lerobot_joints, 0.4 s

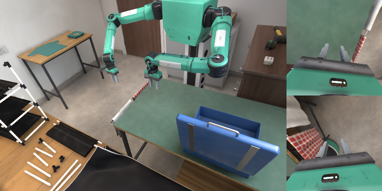R joints 76 60 -107 95 -93 56 -147, 554 -369 767, 2 15 -99, 3 -99 -15, 45. L joints 74 27 -88 104 75 -89 85, 528 59 885, 0 1 -100, 14 -99 -1, 39. Torso joints 652. Base. Camera 1196 707 1610, -50 -58 -65, -69 72 -11
{"right_j1.pos": 75.8, "right_j2.pos": 59.8, "right_j3.pos": -106.6, "right_j4.pos": 94.6, "right_j5.pos": -93.4, "right_j6.pos": 55.7, "right_j7.pos": -146.6, "right_grip.pos": 41, "left_j1.pos": 74.1, "left_j2.pos": 27.1, "left_j3.pos": -88.1, "left_j4.pos": 103.9, "left_j5.pos": 74.8, "left_j6.pos": -88.5, "left_j7.pos": 84.9, "left_grip.pos": 35, "t1.pos": 651.8, "forward.pos": 0.0, "left.pos": 0.0, "turn_left.pos": 0.0}

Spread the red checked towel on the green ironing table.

{"right_j1.pos": 79.0, "right_j2.pos": 54.8, "right_j3.pos": -108.2, "right_j4.pos": 97.1, "right_j5.pos": -95.9, "right_j6.pos": 59.0, "right_j7.pos": -140.4, "right_grip.pos": 38, "left_j1.pos": 72.9, "left_j2.pos": 20.3, "left_j3.pos": -89.5, "left_j4.pos": 105.8, "left_j5.pos": 72.9, "left_j6.pos": -89.7, "left_j7.pos": 97.0, "left_grip.pos": 35, "t1.pos": 652.0, "forward.pos": 0.0, "left.pos": 0.0, "turn_left.pos": 0.0}
